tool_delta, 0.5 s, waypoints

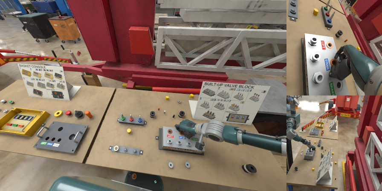R 247 629 221, 2 100 -3, -69 3 72, 16, tips 16 25 107, 17 67 109, 6 45 64, -10 42 57, -21 41 52. Base. Camera 699, 0 76 66, 100 0 0

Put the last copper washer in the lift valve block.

R536549483500500496510t500494500i499508499m500499509r500498507l500499505 B500500500
